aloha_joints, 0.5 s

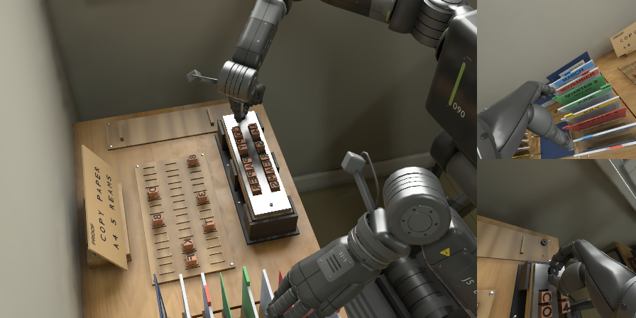R joints 100 53 -115 99 -96 107 -10, 410 -381 95, 0 0 -100, -57 -82 0, 14, tips 15 32 124, 25 61 125, 5 62 125, -10 43 56, -22 42 51. L joints 78 37 -40 97 52 -105 37, 552 229 324, -1 0 -100, -100 0 1, 96, tips 15 12 123, 21 -106 124, 4 -106 125, -13 -107 122, -28 -104 102. Torso joints 282. Base. Camera 777 508 1015, -25 -61 -75, -93 37 1
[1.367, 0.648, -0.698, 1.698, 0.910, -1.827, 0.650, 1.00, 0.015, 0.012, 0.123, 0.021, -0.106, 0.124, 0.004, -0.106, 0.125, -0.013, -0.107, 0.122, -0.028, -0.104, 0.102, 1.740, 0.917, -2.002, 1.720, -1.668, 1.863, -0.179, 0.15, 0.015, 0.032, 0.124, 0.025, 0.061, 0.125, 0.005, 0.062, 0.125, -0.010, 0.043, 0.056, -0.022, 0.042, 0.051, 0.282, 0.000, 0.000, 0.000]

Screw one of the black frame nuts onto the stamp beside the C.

[1.365, 0.650, -0.697, 1.699, 0.910, -1.826, 0.650, 1.00, 0.015, 0.012, 0.123, 0.021, -0.106, 0.124, 0.004, -0.106, 0.125, -0.013, -0.107, 0.122, -0.028, -0.104, 0.102, 1.657, 0.933, -1.907, 1.327, -1.129, 1.821, 0.569, 0.00, 0.018, 0.060, 0.112, 0.021, 0.045, 0.119, 0.006, 0.048, 0.119, -0.010, 0.043, 0.056, -0.021, 0.041, 0.051, 0.282, 0.000, 0.000, 0.000]
